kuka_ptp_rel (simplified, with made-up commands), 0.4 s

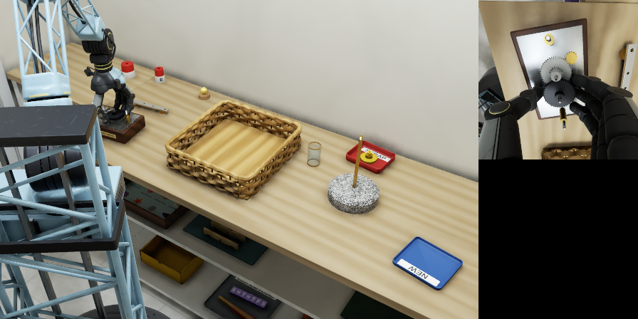R joints -10 31 -12 116 10 33 31, 647 -5 879, 2 -2 -100, 77 -64 3, 60, tips 0 -40 176, 30 35 178, 0 43 179, -30 35 178. Torso joints 468. Base. Camera -990 -424 1887, 80 -1 -60, -3 -100 -2

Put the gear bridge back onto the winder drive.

PTP_REL {A1 -0.09, A2 -0.31, A3 -0.10, A4 -0.01, A5 -0.10, A6 0.31, A7 0.08}
GRIP(69.8)
SET_thumb({thumb_x 0.0, thumb_y -1.2, thumb_z 0.9})
SET_index({index_x 0.0, index_y 3.7, index_z 0.0})
SET_middle({middle_x 0.0, middle_y -2.6, middle_z 0.1})
SET_ring({ring_x 0.0, ring_y 2.7, ring_z 0.0})
